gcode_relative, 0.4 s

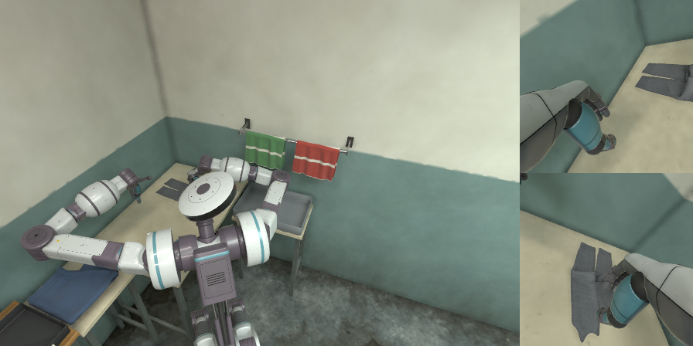R 774 -6 907, 0 1 -100, 89 46 0, 44, tips 22 27 153, 30 91 154, 6 91 154. L 686 339 974, 0 -1 -100, -95 -30 1, 42, tips 22 -27 153, 30 -89 155, 6 -90 154. Base. Camera -735 39 2093, 77 -24 -59, -30 -95 1

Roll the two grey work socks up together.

T1 G91 G1 X-1.0 Y2.2 Z-5.5 A-0.1 B0.4 C7.1 S41.4
T1 M100 (thumb) -0.8 -6.7 1.2
T1 M100 (index) 0.0 3.1 1.1
T2 G91 G1 X55.4 Y-32.3 Z-17.6 A0.0 B0.0 C7.0 S42.4
